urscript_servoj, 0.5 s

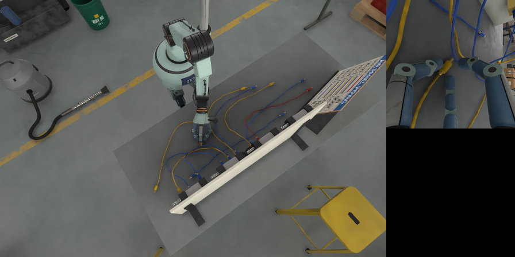R joints 11 46 135 25 -58 64, 466 -185 877, 64 -49 -59, -30 -86 40, 29, tips 0 -23 146, 19 11 147, -19 11 146. Torso joints 314. Base. Camera 837 -365 2083, -35 14 -93, 55 83 -8
servoj([0.1840, 0.7955, 2.3479, 0.4386, -1.0146, 1.1105])
rq_move(203)
set_thumb([0.000, -0.023, 0.146])
set_index([0.019, 0.011, 0.147])
set_middle([-0.019, 0.011, 0.146])
set_torso([0.314])
set_base([0.000, 0.000, 0.0000])

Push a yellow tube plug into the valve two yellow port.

servoj([0.1979, 0.8566, 2.3025, 0.4193, -1.0280, 1.1193])
rq_move(236)
set_thumb([0.000, -0.017, 0.145])
set_index([0.013, 0.007, 0.145])
set_middle([-0.012, 0.007, 0.145])
